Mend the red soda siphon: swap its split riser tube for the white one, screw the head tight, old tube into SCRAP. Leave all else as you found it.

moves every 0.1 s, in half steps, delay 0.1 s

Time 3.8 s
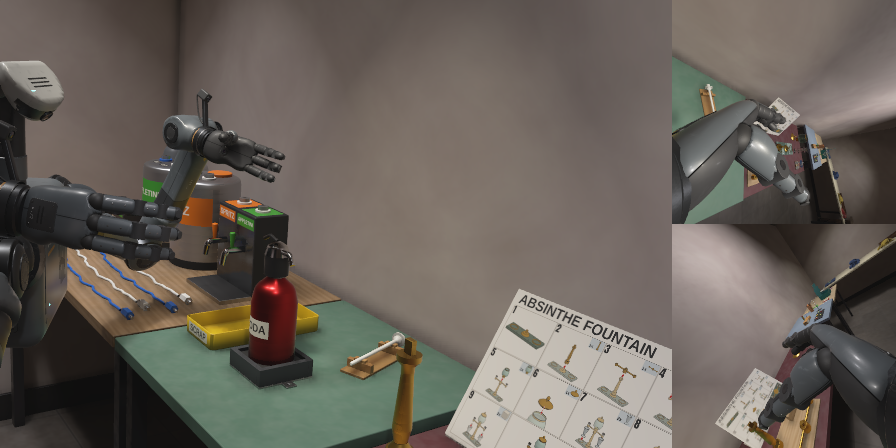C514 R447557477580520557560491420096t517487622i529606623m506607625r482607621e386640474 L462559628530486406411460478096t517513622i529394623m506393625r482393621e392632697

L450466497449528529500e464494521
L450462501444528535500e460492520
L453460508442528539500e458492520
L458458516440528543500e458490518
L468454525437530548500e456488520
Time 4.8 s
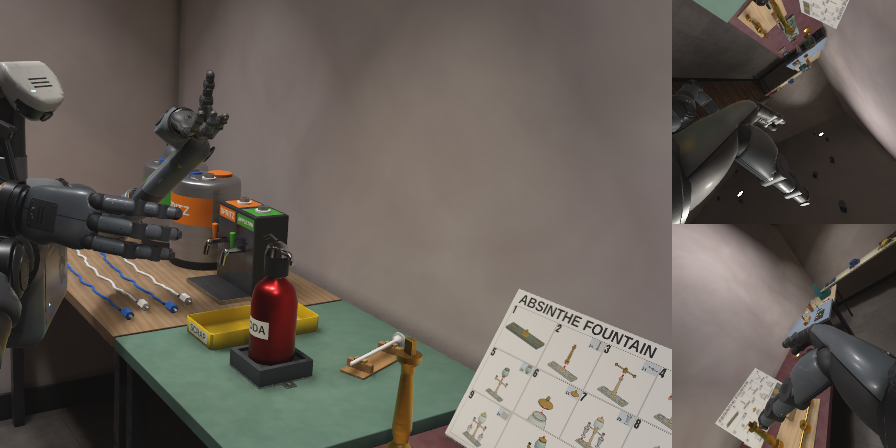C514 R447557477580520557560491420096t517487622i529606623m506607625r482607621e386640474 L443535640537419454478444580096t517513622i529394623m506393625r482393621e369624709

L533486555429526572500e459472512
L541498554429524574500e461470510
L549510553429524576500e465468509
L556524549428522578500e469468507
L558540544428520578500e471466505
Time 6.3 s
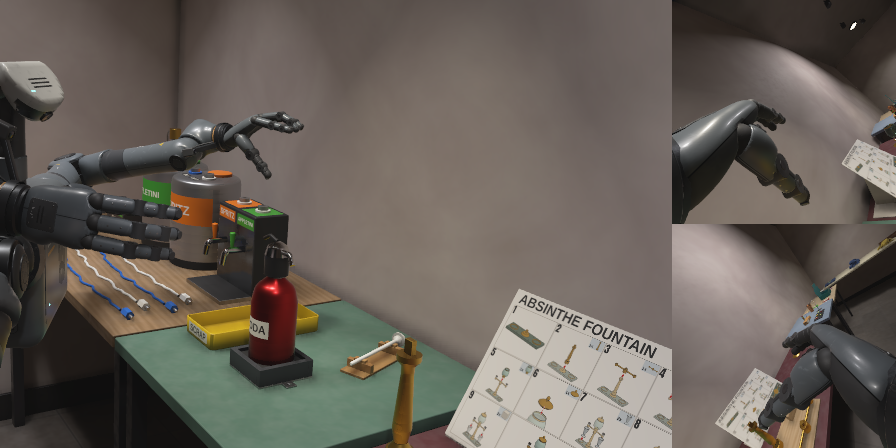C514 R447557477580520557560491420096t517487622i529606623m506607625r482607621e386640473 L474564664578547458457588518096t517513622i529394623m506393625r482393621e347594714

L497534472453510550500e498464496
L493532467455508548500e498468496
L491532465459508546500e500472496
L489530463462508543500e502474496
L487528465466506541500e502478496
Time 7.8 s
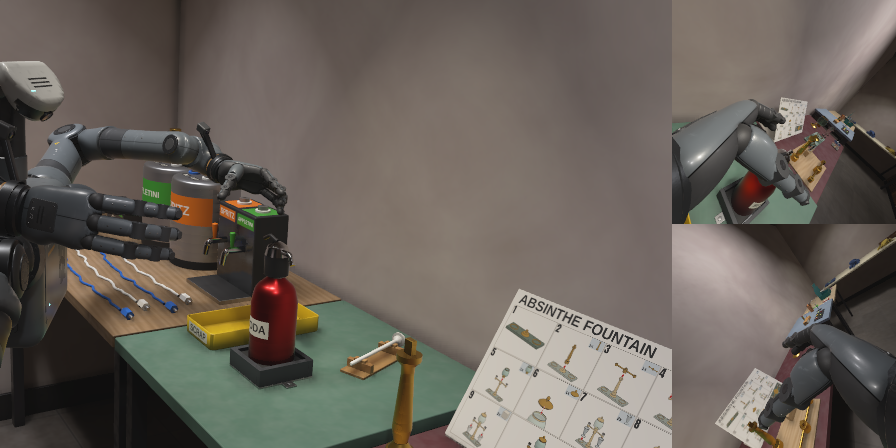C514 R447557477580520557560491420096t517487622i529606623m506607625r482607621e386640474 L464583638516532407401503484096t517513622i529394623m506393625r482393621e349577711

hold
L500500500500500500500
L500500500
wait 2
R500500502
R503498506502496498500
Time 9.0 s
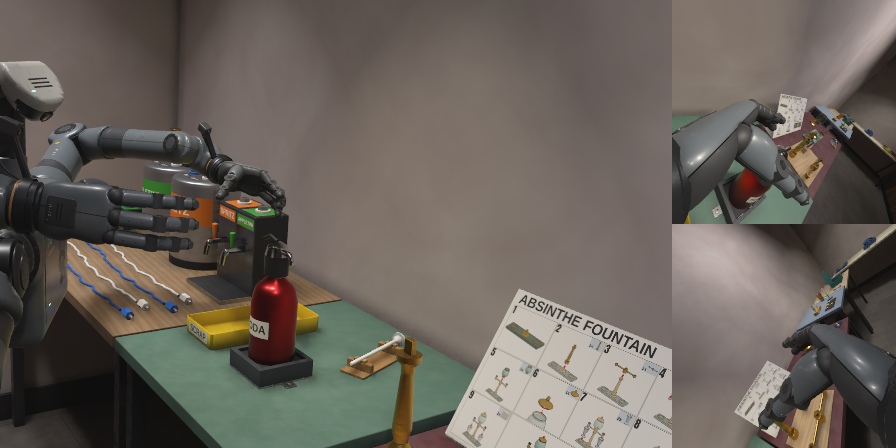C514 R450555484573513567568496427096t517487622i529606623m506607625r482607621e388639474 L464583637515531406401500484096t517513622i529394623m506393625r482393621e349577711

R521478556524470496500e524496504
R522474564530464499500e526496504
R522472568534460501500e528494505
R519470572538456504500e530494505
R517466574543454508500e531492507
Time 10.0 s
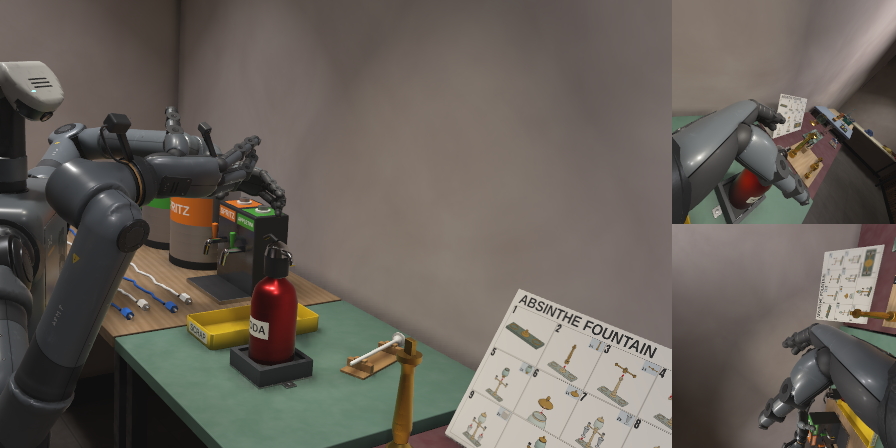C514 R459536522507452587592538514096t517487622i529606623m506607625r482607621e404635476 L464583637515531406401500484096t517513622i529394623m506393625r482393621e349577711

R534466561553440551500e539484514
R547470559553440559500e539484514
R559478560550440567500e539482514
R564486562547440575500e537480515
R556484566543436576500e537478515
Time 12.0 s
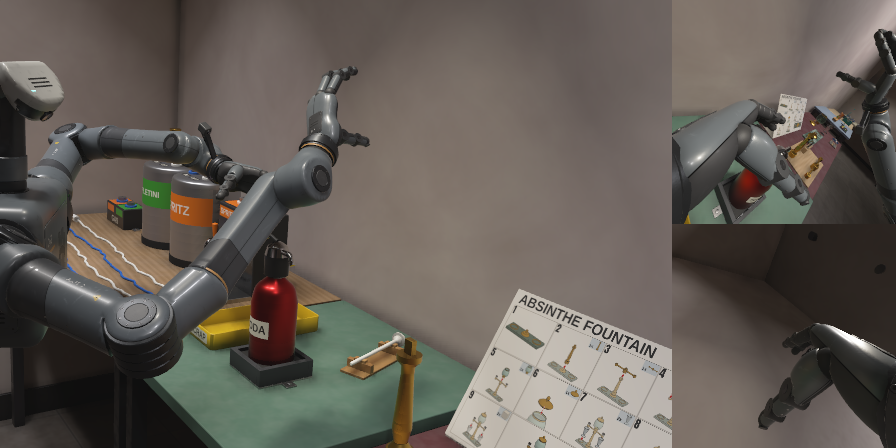C514 R510534601563494578463410524096t517487622i529606623m506607625r482607621e442605498 L464583637515531406401500484096t517513622i529394623m506393625r482393621e349577711

R489540571472476566500e512450517
R481544554466480559500e507452511 Le498498500
R470544541465482553500e503454508
R461544532465484547500e501458506
R454544524466484543500e498458502
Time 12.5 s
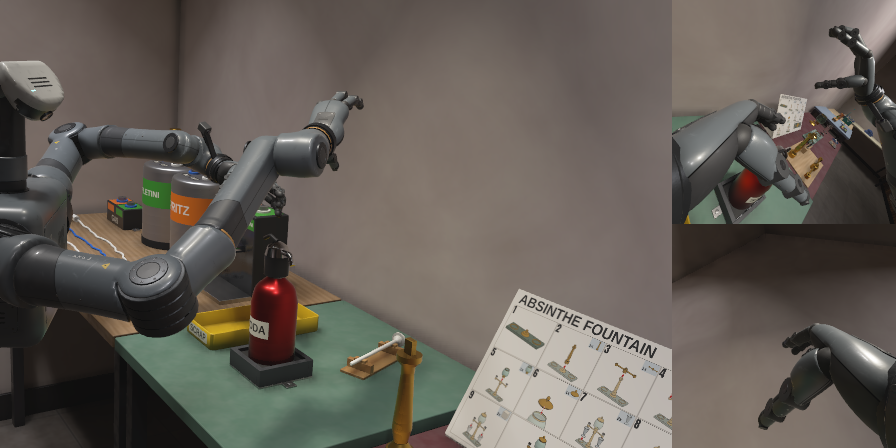C514 R504548619533545583510411545096t517487622i529606623m506607625r482607621e446592503 L464583637515531406401500484096t517513622i529394623m506393625r482393621e349577711

R452540516466484537500e498460504
R457538504467488529500e494466497
R469542489466494519500e493472493
R484546474467498507500e491476489
R499548464468502499500
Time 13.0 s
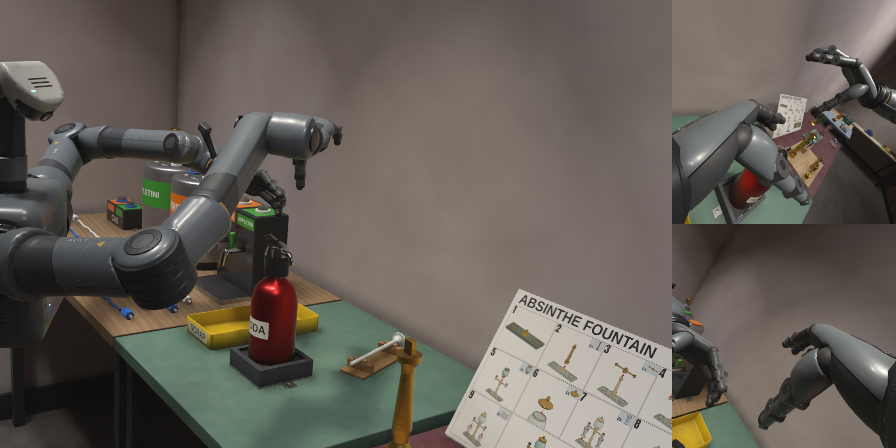C514 R493561620508575566527435571096t517487622i529606623m506607625r482607621e445582503 L464583637515531406401500484096t517513622i529394623m506393625r482393621e349577711

R508544459470504495500
R512540459472504493500
R511530465478504494500
R508520475484502495500
R505512484490500497500
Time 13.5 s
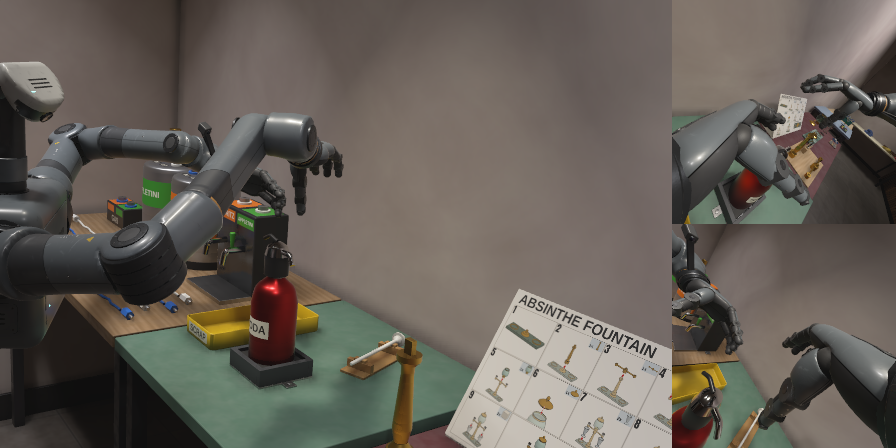C514 R495572609513588546528452583096t517487622i529606623m506607625r482607621e442579498 L464583637515531406401500484096t517513622i529394623m506393625r482393621e349577711

hold
hold
hold
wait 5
L500500502e500510504
Le501522508
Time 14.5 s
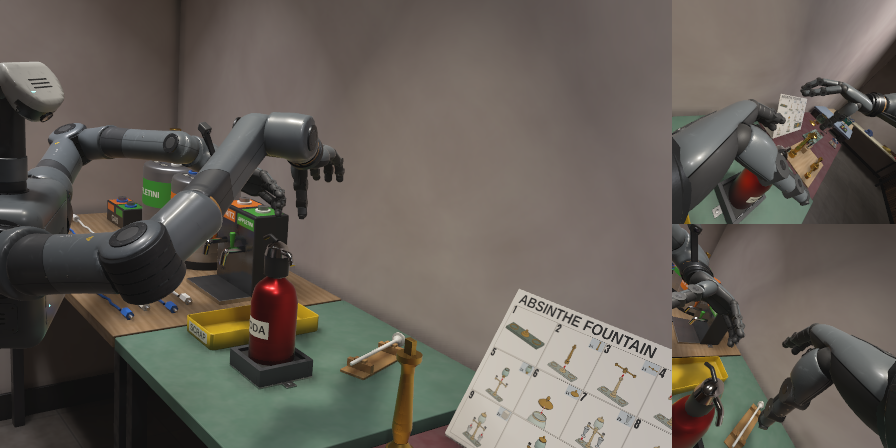C514 R495573608514589543527455585096t517487622i529606623m506607625r482607621e442579498 L464583637515531406401500484096t517513622i529394623m506393625r482393621e349577711

L500498502e503532510
L500498502500498500500e503540510
R500500500 L500498502e505546511
Le513552509
Le515564509
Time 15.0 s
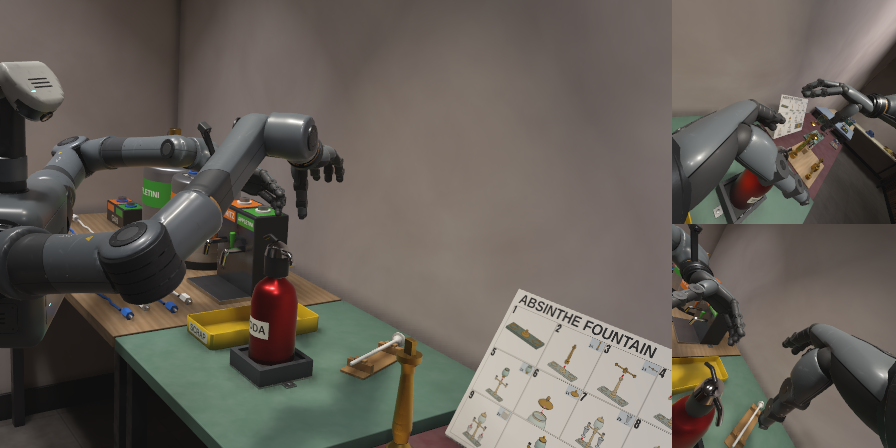C514 R495573608514589543527455585096t517487622i529606623m506607625r482607621e442579498 L464583638515531406401500484096t517513622i529394623m506393625r482393621e351586713

Le521570508
L500498502500500498500e524576502
Le530584497
Le539588490
L500498500e542588484
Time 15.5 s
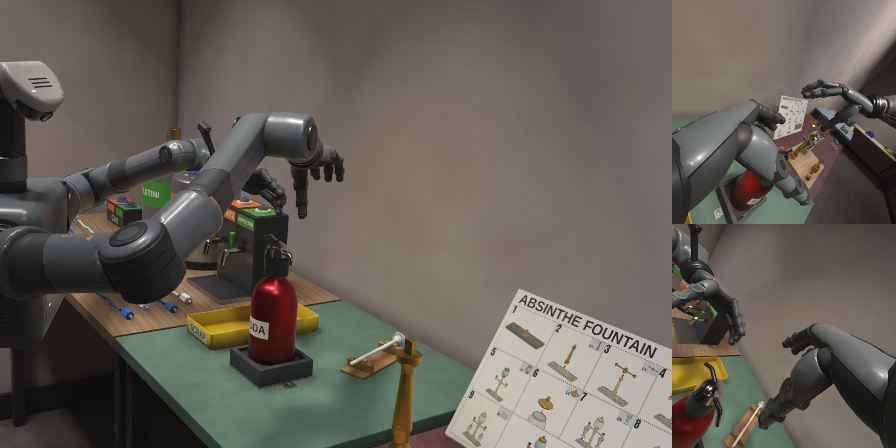C514 R495573608514589543527455585096t517487622i529606623m506607625r482607621e442579498 L464583638515531406401500484096t517513622i529394623m506393625r482393621e357606714

Le532560485
hold
hold
hold
L510516505
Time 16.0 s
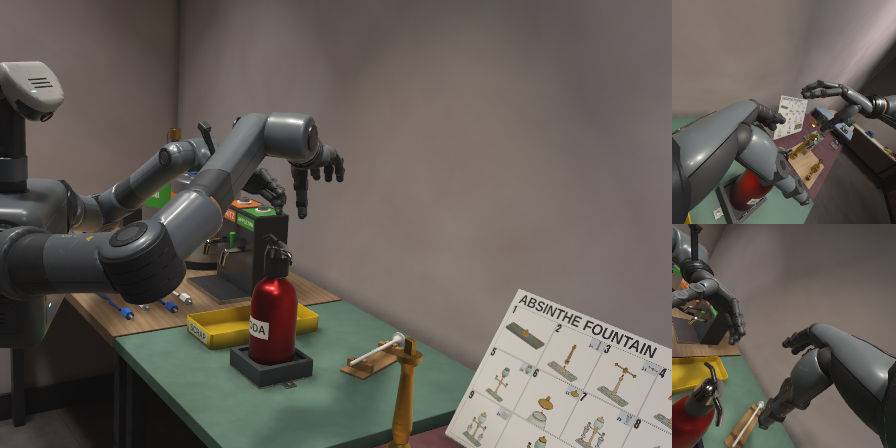C514 R495573608514589543527455585096t517487622i529606623m506607625r482607621e442579498 L464583637515531406401500484096t517513622i529394623m506393625r482393621e363619711

L523534510502500504500
L539562516499502506500
L548586519499502506500
L547602514
L539610510
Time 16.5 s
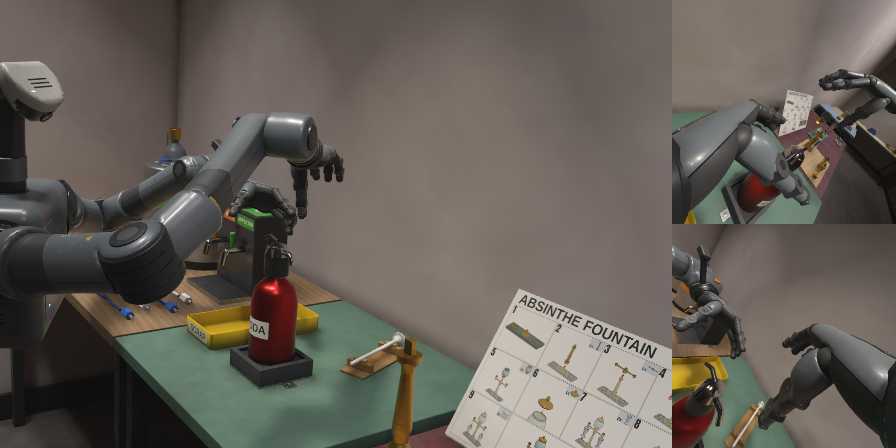C514 R495573608514589543527455585096t517487622i529606623m506607625r482607621e442579498 L471596640513531406401496485096t517513622i529394623m506393625r482393621e365622710

L524614502500500496500
L508608497501500494500
L501582494500498496500
L497554494500498496500
L496526496
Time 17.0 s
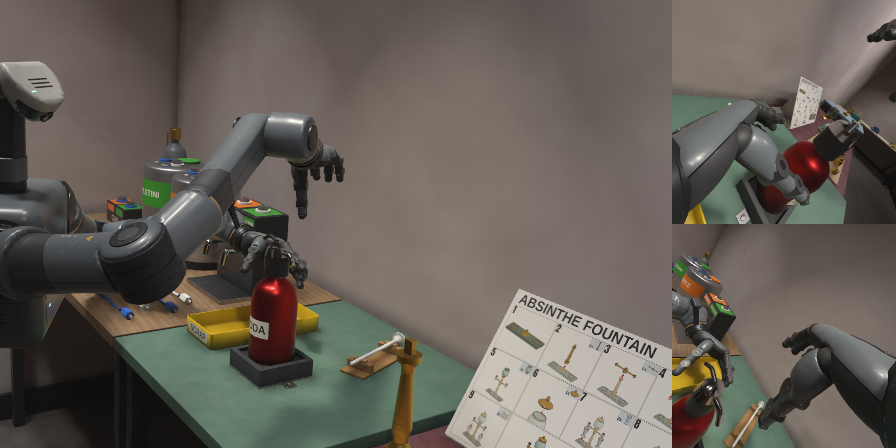C514 R495573608514589543527455585096t517487622i529606623m506607625r482607621e442579498 L477624640514531406401499485096t517513622i529394623m506393625r482393621e362633705

hold
hold
hold
hold
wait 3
R489510507492498501500t500505501i499495501m500494500r500495500 L501506484
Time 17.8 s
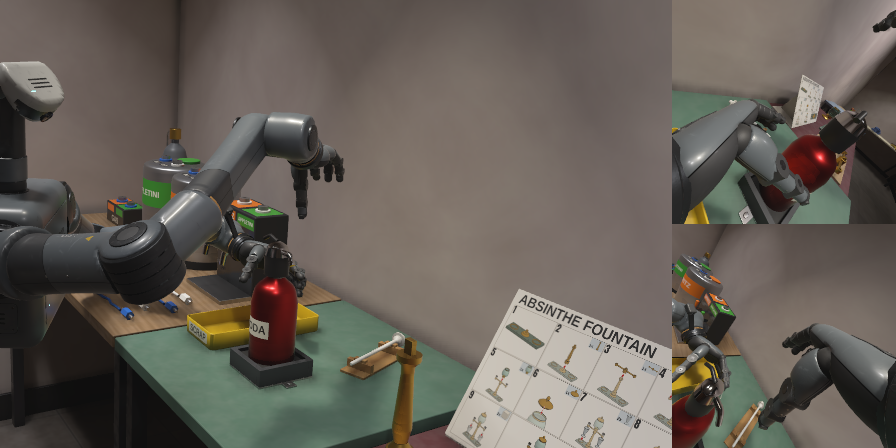C514 R495573608514589543527455585096t517487622i529606623m506607625r482607621e442579498 L477628640514531406401500485096t517513622i529394623m506393625r482393621e360635704

R478524516482492502500t500511502i499489501m500489500r501489500 L505514466
R467542527471486505500i499489501m500488500r501488500 L511524449
R459556534461482506500t500512501i499488500m500488500r501489500e518482548 L514528437
R456560536459482506500t500511500i499490500m500489500r501489500e519476558 L512524439498498498500
R459558532463484507500t500509501i500495501m500498500r500495500 L507518450
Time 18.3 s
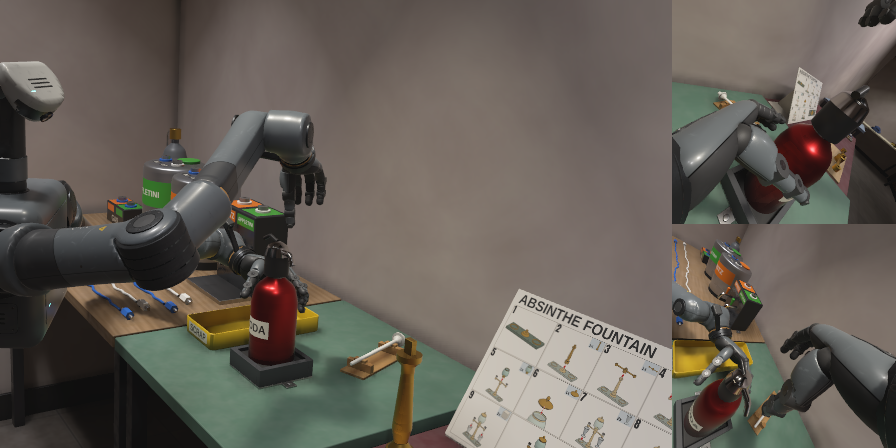C514 R487584614505598521519478596075t517501624i528591625m506593625r483593621e445576505 L479633627514531406401500485096t517513622i529394623m506393625r482393621e365638702

R468556523471486505500t500499500i500499500m500499500r500499500 L503512466
R478556516482490504500t500501500i500498500m500497500r500498500 L504508480t500498501i500502501m500503500r500503500
R489554509490496501500t500509500i500495500 L503504490t500492502i499508501m500508500r501508500
R494550501t501526497i499487499m500492499 Lt500499500i499511501m500512500r501512500
R498540500500500500500t500499499i500499500m500499500 L500500498i500498499m500512500r501512500
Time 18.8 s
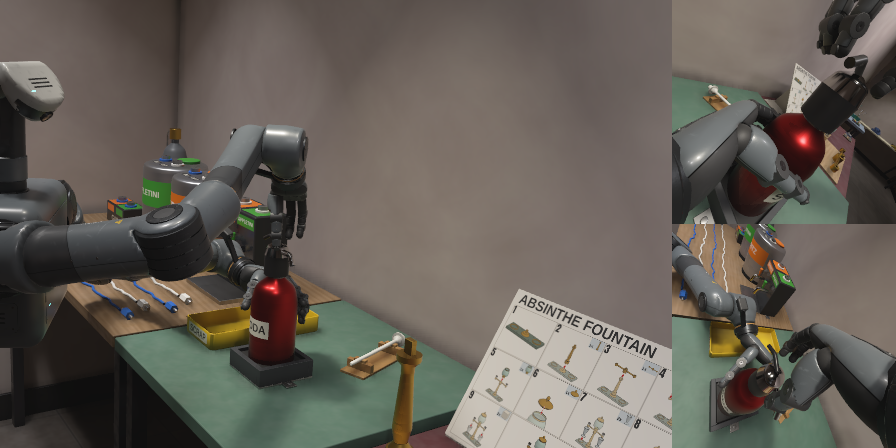C514 R481599619501600502510498599060t517509624i527585625m506587625r484587621e449576515 L480635621515530406401501484096t517511622i529399625m506398625r482398621e368644697

R500528498t500494499 Lt500489503i500503501m500501500r500505500
R500514500t499486500i501507500 Lt501471504i499511502m500502500
Rt500494500 Lt501455502i498523503m500505500r500504501
Rt500498500 Lt502452500i498523502m500510500r500506501
Lt502457499i498523502m500512500r500508501
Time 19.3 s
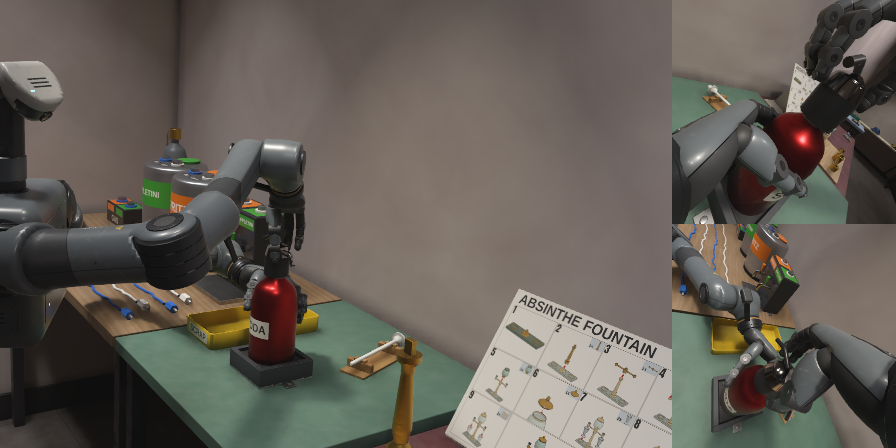C514 R480604619500600502510498599062t517507623i527586625m506586625r484587621e449579514 L480635620515530406401501485087t517505624i528401625m506401624r483402621e368644697

Li498524502
Li498524502
Li498523502
R502500498
hold
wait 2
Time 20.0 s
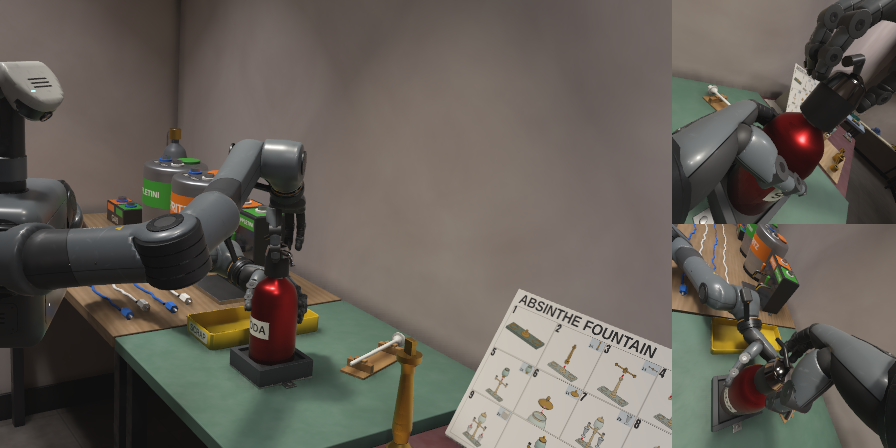C514 R481604619500600502510498599063t517507623i527586625m506586625r484587621e449579514 L480635620515531406401501484086t517505623i528402625m506402624r483402621e368644697

R500500500500484500500e503498510
R500500502500470500500
R502500502500466500500
R502502500500466500500
R500500500500466500500
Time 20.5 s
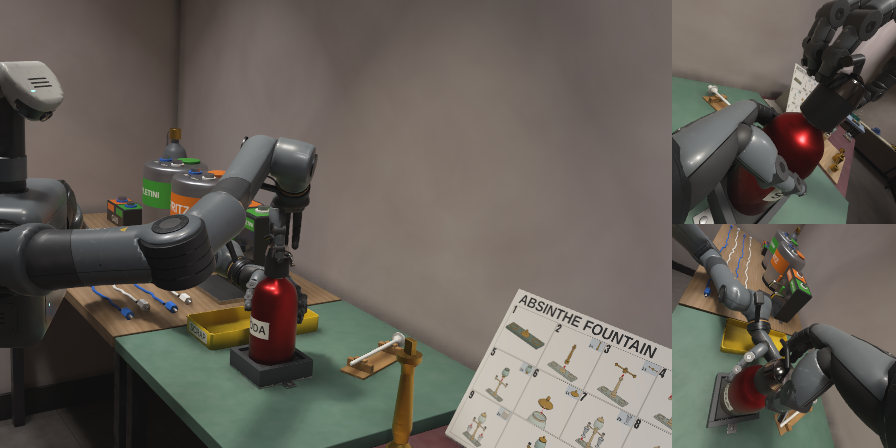C514 R481604619500600502489498599063t517507623i527586625m506586625r484587621e450580517 L480635620515531406401501484086t517505623i528402625m506402624r483402621e368644697

R498500502500466500500
R498500502500466500500i500499500
R496500500500464500500t496501500
R494500499500460500500t493502500i500498500
R492500501500458500500t491501500
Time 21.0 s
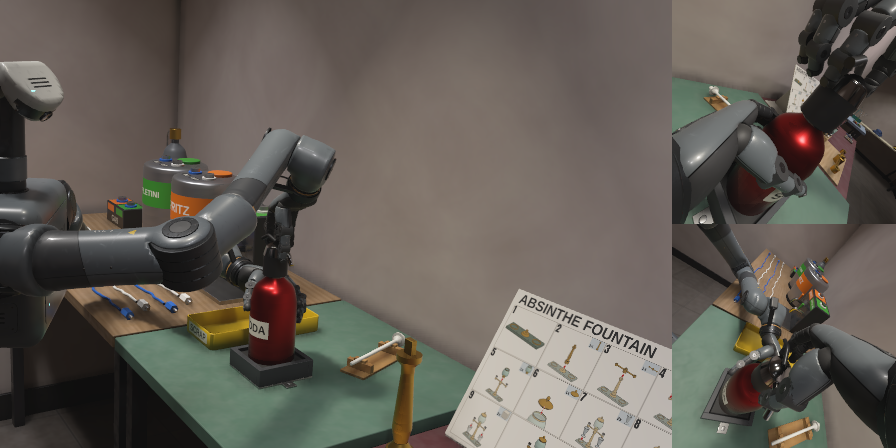C514 R482604619500600502463498593063t528506624i527585625m506586625r484587621e452583524 L479635620517531406401502483086t516505623i528403625m506402624r483402621e367645696

R490502501500454498500t486502500e502496538
R490502499500452498500t484502500i500501500
R490502497502450498500t481503500i500502500
R492502497502452498500t481503499
R494500497500468498500t483504499i500502500
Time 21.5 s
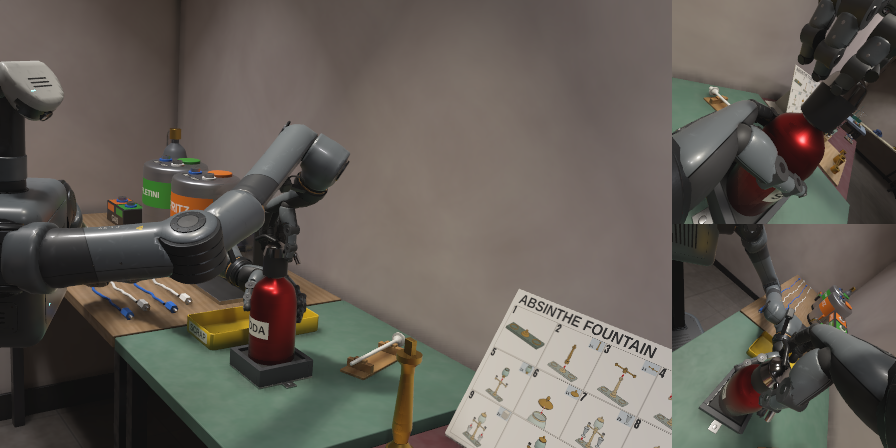C514 R481604620499600502436498576063t522506624i527585625m506586625r484587621e452582533 L480635620517531406402502483086t516506623i528403625m506402624r483402621e367645696

R498500500500484498500t487504499i500502500
R498498500t492503499
Rt496503499
R502498502502498502500t498499500i500503500m500503500r500503500
R509496511507500509500t500496500i500505500m500505500r500505500
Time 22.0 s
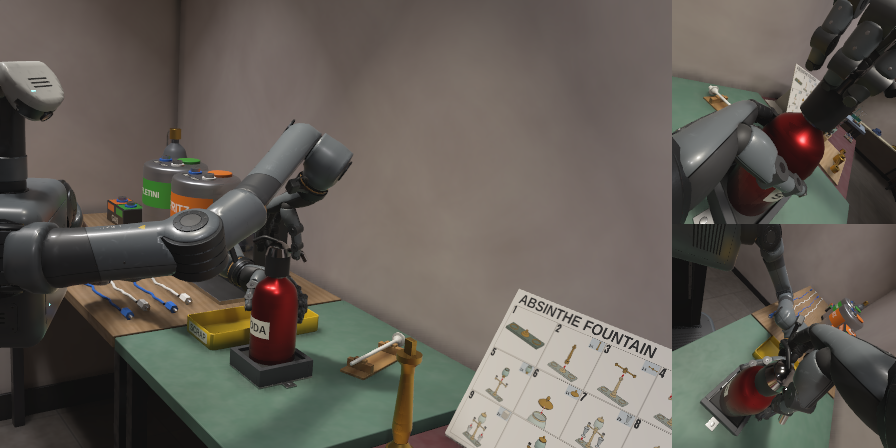C514 R480605619499600502428498569062t508508623i527586625m506586625r484587621e452583536 L480635621516530406401501484086t517505623i528402625m506402624r483402621e367644697

R514494523513502513500t501498500i500502500m500502500r500502500
R514492543517504516500t502492500i501506500m500506500r499506500
R506492563516506518500t503494500i500502500m500503500r500502500
R477492576516508518500t502488500i501507500m500508500r499508500
R447490577518508518500t502495500i500502500m500503500r500502500e499516514 Lt502459500i499522502r500508501
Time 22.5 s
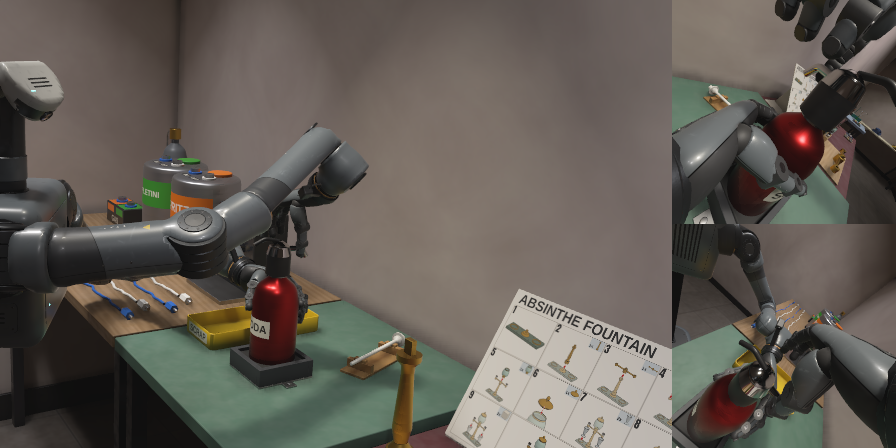C514 R482603630486598516432479570079t514498623i528593625m506593625r483593621e452584545 L480635621516530406401501484086t517505623i528402625m506402624r483402621e368644697

R423488549518508518500t501493499i501507500m500507500r499507500e507530471
R411490512519508516500t502494498i501509499m500511500r499508500e513538429
R421492466513510511500t502495498i501509499e509538400
R442498430505510507500i501506499r499507500e504528392
R480500414502508502500t505501501
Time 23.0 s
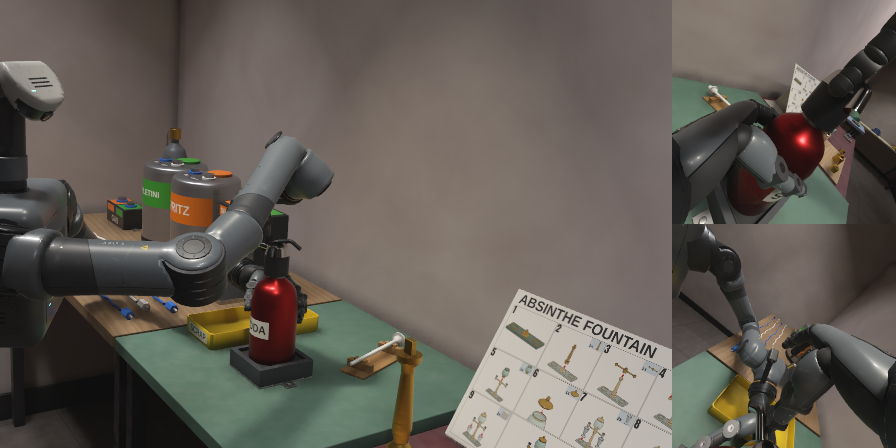C514 R462600635476592531441461571096t513483620i529605624m506606625r482604621e453592534 L480635620516530406401501484086t516505623i528402625m506402624r483402621e367644697

R522502412498508502500t506501501
R565500430498510502500t505500500
R590500460500510502500t503500500
R596500503500508500500e508484541
R588502542498508500500t499499499e509474575
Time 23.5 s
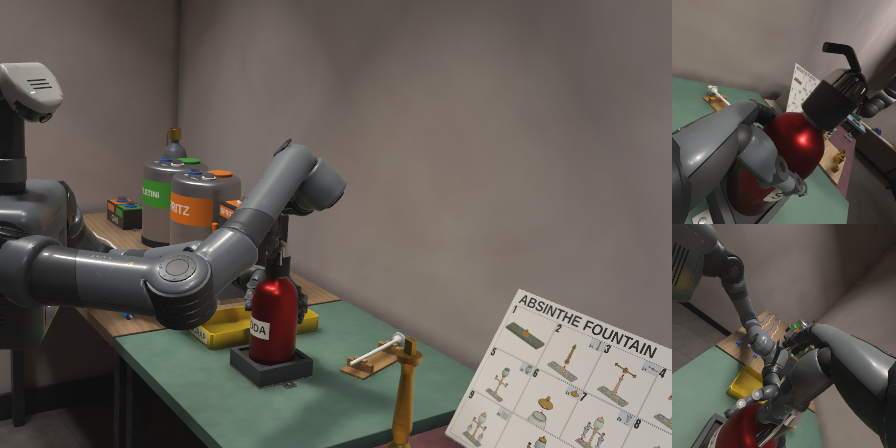C514 R474600618478592534448460575096t521489622i529606623m506607625r482607621e451595518 L480635620515531406401501484086t517505623i528402625m506402624r483402621e368645697

R559502576498508500500t497499499e506472591
R523502593498508498500t496499499
R480500588500508498500t495502501
R443498573500508498500t494505501
R418498540502508498500t495507502
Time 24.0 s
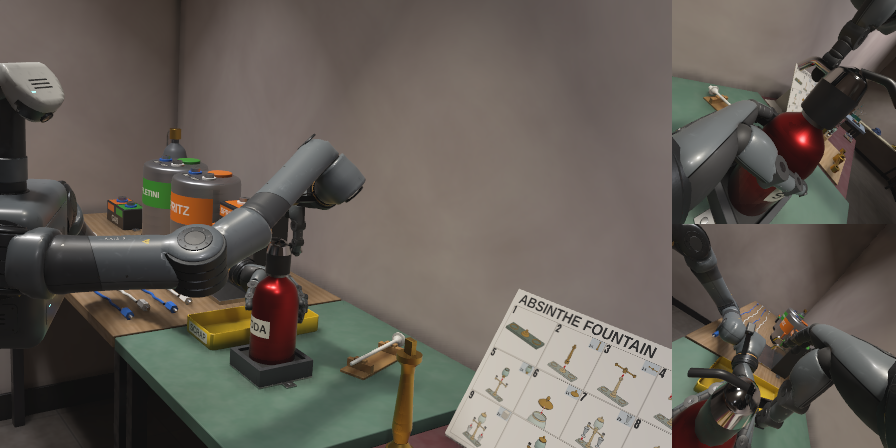C514 R481600638480592533454461580096t520484620i529606623m506607625r482607621e453589538 L480635621515530406401501484086t517505623i528402625m506402624r483402621e368644697

R407498501502508498500t497510502e502510434
R420498458502508500500e498506409
R444500428502508502500t502505501e490506397
R484500412500510502500t504501501
R524500412500510502500t505498500
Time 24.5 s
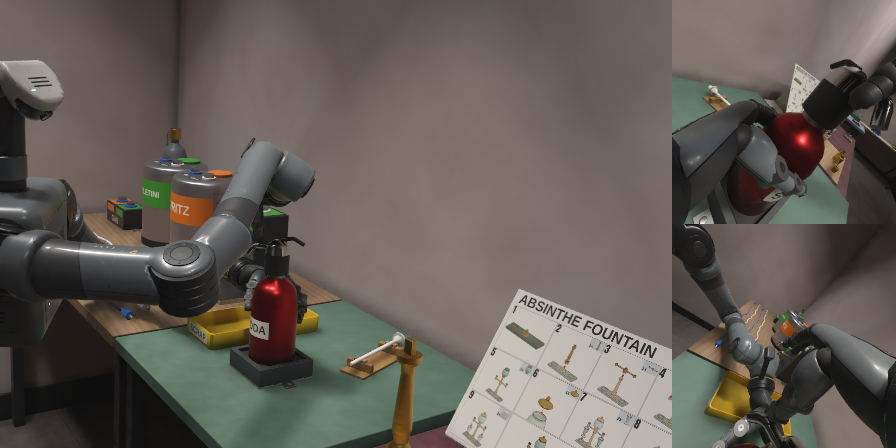C514 R463599632484592536460461583095t513495622i529606623m506607625r482607621e452591521 L480635620516531406401501484086t516505623i528402625m506402624r483402621e367644697

R564502434500508502500t505497500
R590502464500508502500t504496499
R596502507500508502500t502495499e512492541
R588502546498508500500
R557500578498508498500 Lt502460500i499522502r500508501
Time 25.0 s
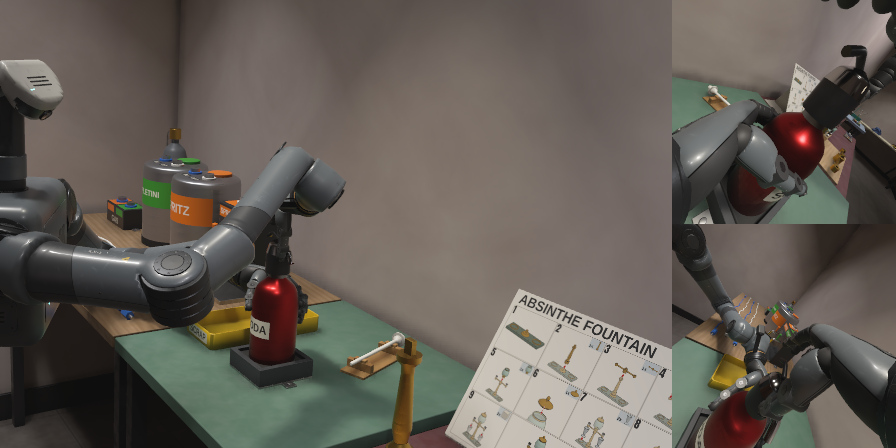C514 R482599622486592537468460586095t522495623i529606623m506607625r482607621e451592515 L480635620515531406401501484086t517505624i528402625m506402624r483402621e368644697

R521500592500508498500t495498500 Li499523502r500508501
R476500586502508498500t494501500 Li499523502r500508501
R441498571502508498500t494504501e500490516 Lt501460500i499523502r500508501
R416496536500508498500t495505501e498486476 Li499522502m500512501r500508501
R408498497500510500500e495490441 Lt501460500i499522502r500508501
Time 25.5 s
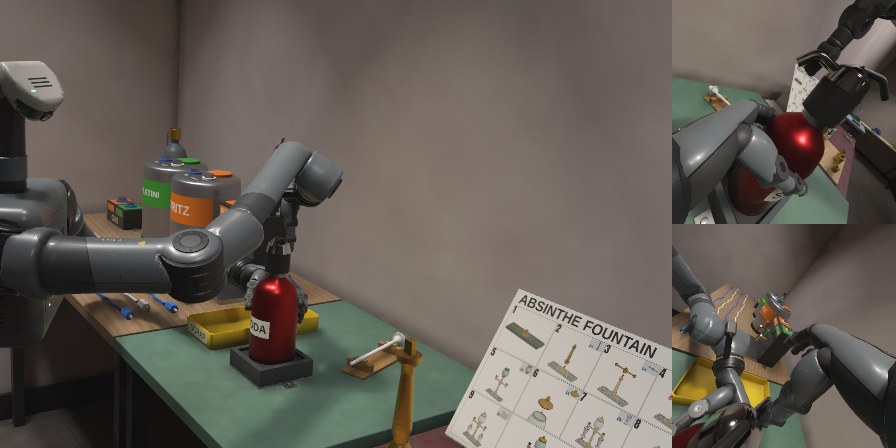C514 R480599643489592537474461589096t516488621i529606623m506607625r482607621e453589531 L480635621516531406401501484086t517505623i528402625m506402624r483402621e367644697

R420498456502510500500e488492413 Li499522502r499508501
R445500425502508502500t504503501e481500402 Li499522502r499508501
R486502410502508502500t505500500e477506407 Li499522502r499508501
R529502410500508502500t506498500e475506423 Li499522502r499508501
R566502434500508502500t505496499 Li499522502r499508501
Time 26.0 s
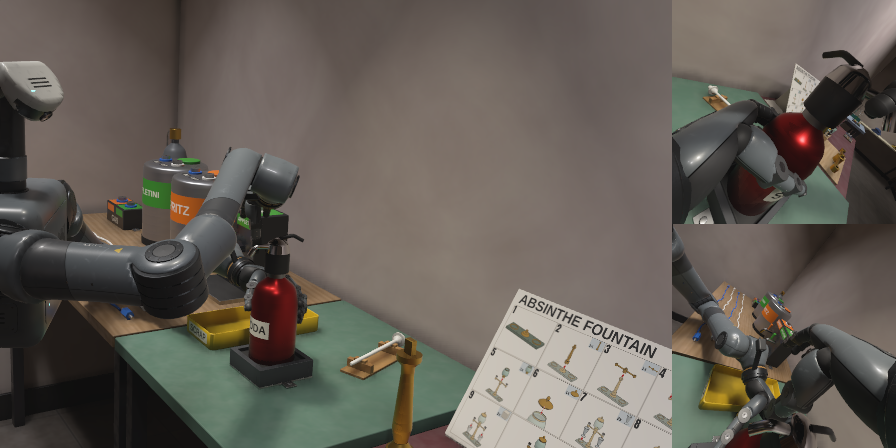C514 R467599627493592539482460590094t515496623i529606623m506607625r482607621e449588510 L480635620516531406401501484086t517505623i528402625m506402625r483402621e367644697

R589500468500508502500t503496500 Li499522502r499508501
R591502513498508502500 Li499522502r499508501
R580502548498508500500 Li499522502r499508501
R551502561500506498500t496498499e518488566 Li499522502r499508501
R521500556500506498500t497496499 Li499522502r499508501
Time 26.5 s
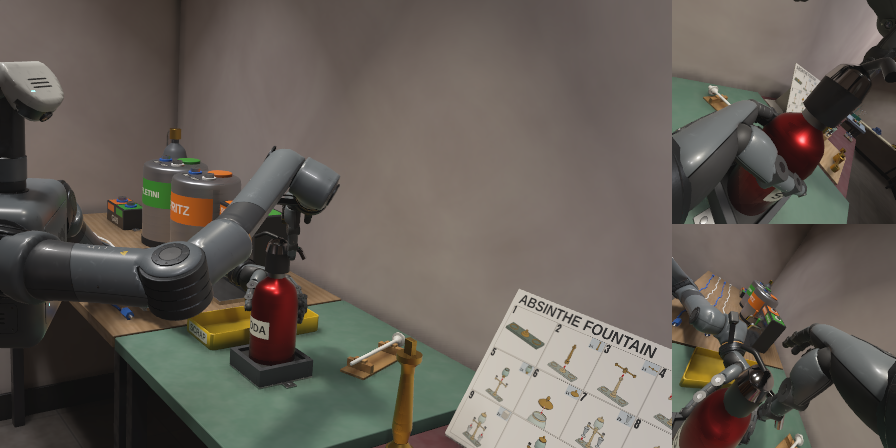C514 R488599627494592539489461591096t520493623i529606623m506607625r482607621e450590514 L480635621515531406401501484086t516505623i528402625m506402625r483402621e368644697

R505496533t497495499 Li499522502r499508501
Li499522502r499508501
R502500500 Lt502461500i499522502r499508501
Li499522502r499508501
R500502498t500502501i500498501m500498500r500497500 Lt502470502i500517502m500509500r499506501
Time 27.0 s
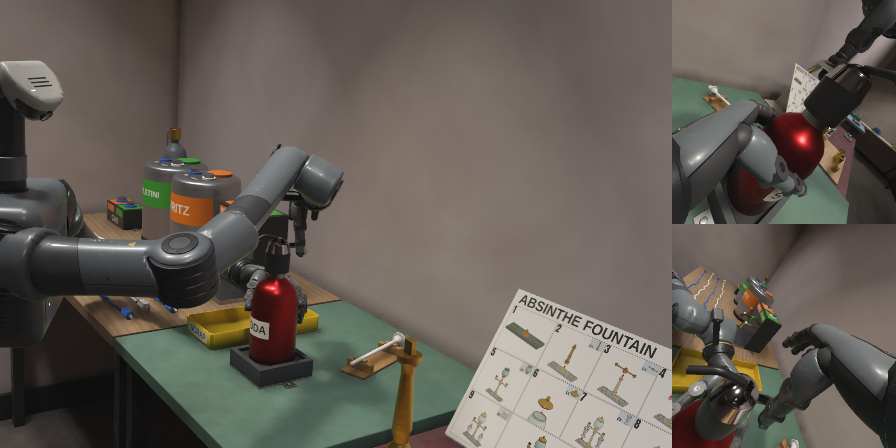C514 R490599633496592539491461592096t517487622i529606623m506607625r482607621e452588521 L480635620515531406401501484086t516505623i528402625m506402625r483402621e368644697

R501504488494500499500t500503501i500496502m500499500 Lt500490502i500506501m500503500r500502500
R502510476486500499500t500502501i499494502m500498500r500498500 Lt500501500i500499500m500499500r500499500
R497516466480500496500t500503501i499495501m500495500r500496500 Lt500501500i500499500m500499500
R488524459476500496500t500506501i499495500m500493500r501494500 L500500502t500501500i500498500m500498500r500498500
R476528458472500497500t500508501m500490500r501491500 L497496510i500498500m500497500r500497500
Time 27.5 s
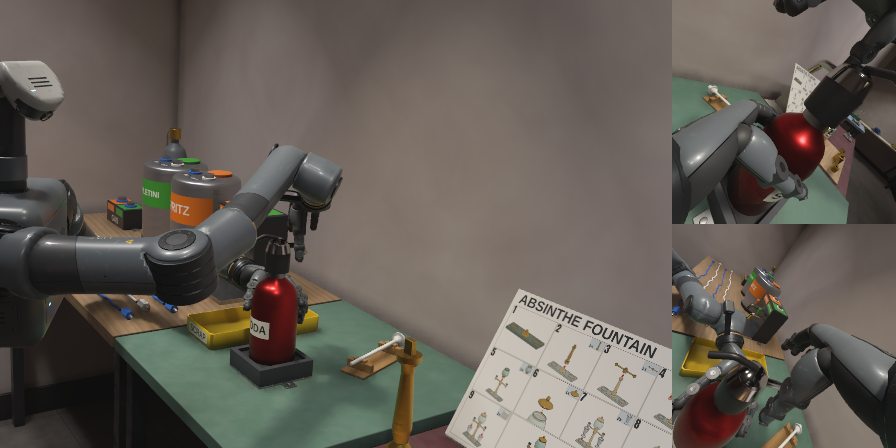C514 R489602626497596528490472595095t517491623i528600625m506603625r482602621e451586519 L480635620515531406401501484092t516509623i528400624m506401625r483401621e368644697

R469530463470500497500t500508500i500495499m500494500r500495500 L496492520t500503499i500498500m500494500r499494500
R466526475472500495500i500496500m500495500r500496500 L492484543t501505499i500496499m500494500r499494500
R469524485478500496500t499504500i500495500m500495500r500496500 L488478565t501504499i500496499
R476516494484498499500t499505500i499494500m500495500 L485472575r500498500
R486510499490498499500m500495500r500496500 L485472575
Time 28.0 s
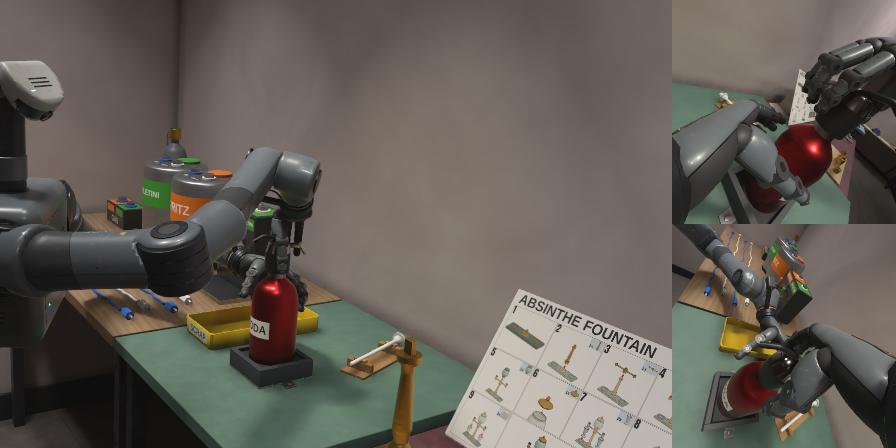C514 R481610618500600505490495599076t517500624i528593625m506593625r483594621e450582514 L478631632515530406401501484096t517513622i529394623m506394625r482394621e364638702

R494504499t500505500i500498500m500499500r500496500 L488478559
Rt500501500i500499500m500498500r500499500 L492484539
Rt500501500r500498500 L496490520
hold
hold
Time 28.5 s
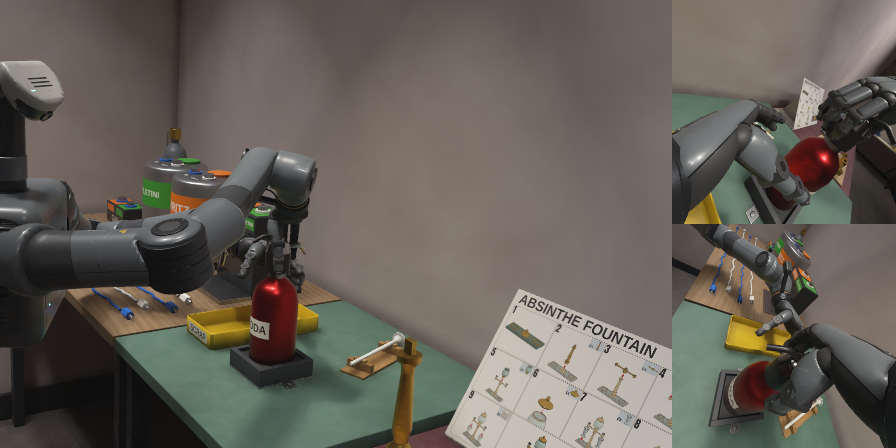C514 R480610618500600502489498599068t517505624i527589625m506589625r484590621e450581515 L476627644516531406401501484096t517513622i529394623m506394625r482393621e358632705

Rt500502500i500497500m500497500r500498500
Rt500508500i499491500m500492500r501493500
Rt500511500i499488500m500488500r501489500
Rt500511500i499488500m500488500r501489500
Rt500510500i499488500m500488500r501488500
Rt500509500i500501500m500501500r501488500
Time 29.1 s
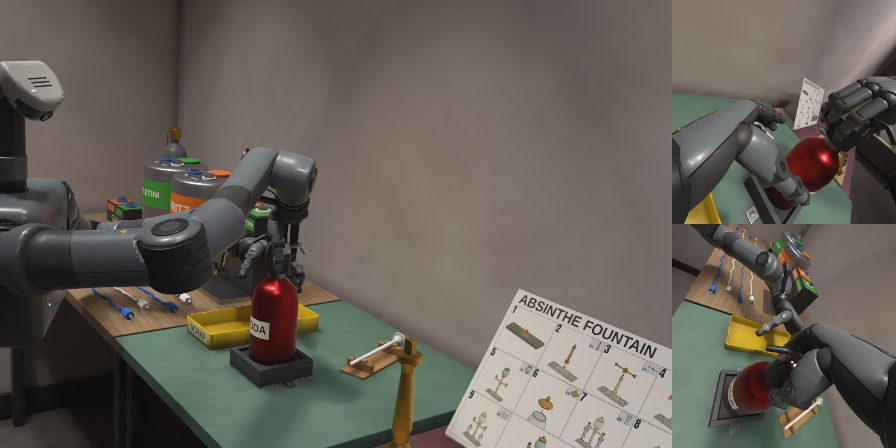C514 R480610618500600502489498599046t517515624i526577625m506578625r485578621e450581515 L476627644515530406401501484096t517513622i529394623m506394625r482393621e358632705

Rt500501500i500499500m500499500r500494500
Rt501508499i500495499m500497499
Rt501513497i499487498m500491498
Rt501516497i499487498
Rt501518496i499485497m500490497r500499499
Rm500490498r500498499
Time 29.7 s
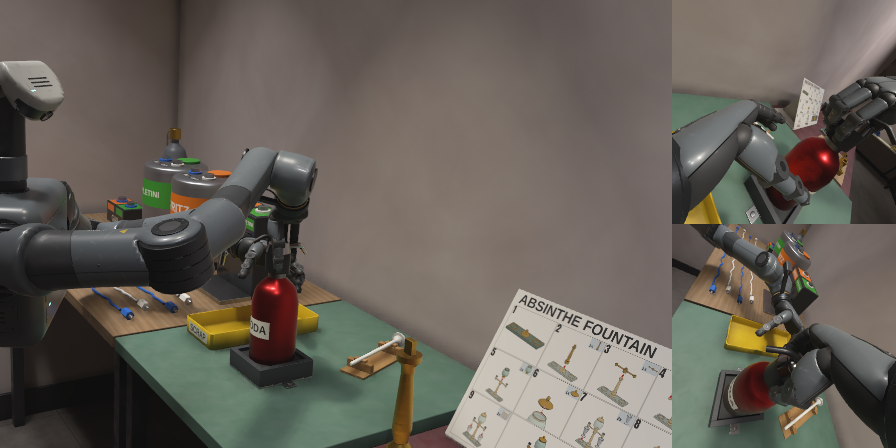C514 R480610619500600502489498599042t517518623i526576625m506577625r485571621e450581515 L476627644516530406401501484096t517513622i529394623m506394625r482393621e358633705

hold
Ri499487498r500499500
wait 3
Lm500510500r500503501
Lm500532493r502523499
Li500501500m500554472r505557481
Lm500551458r505561456
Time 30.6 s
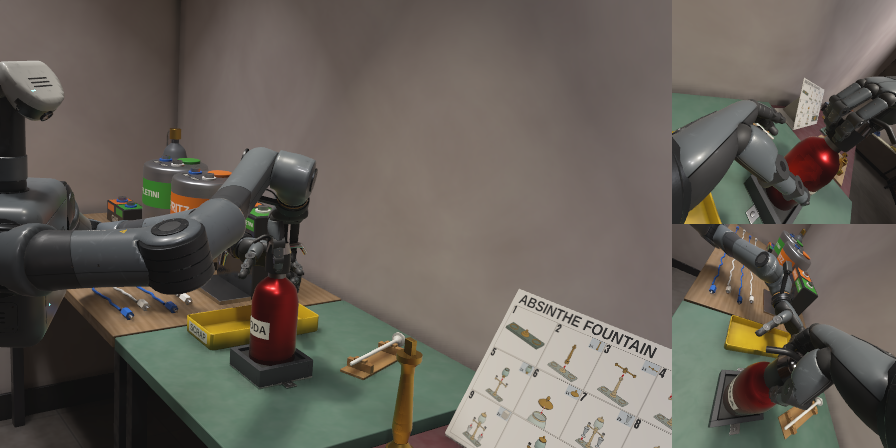C514 R480610618500600502489498599042t516518623i526576625m506577625r485569621e450581515 L476627644516530406401501484093t517513622i529394623m506414622r483407622e358633705

Lm500530461r503542450
L500500500
Lm500503491r500502486
Lm500501494r500500494
Lr500499496
